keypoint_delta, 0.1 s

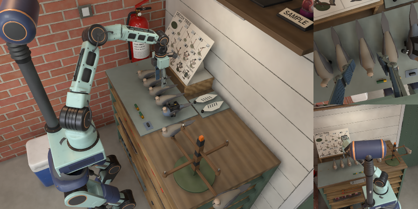R 21 963 1130, 0 100 -1, 44 -1 -90, 68. Base. Camera 1092, 0 72 70, 100 0 0

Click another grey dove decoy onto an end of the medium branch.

R501501499500500502500501502 B500500500
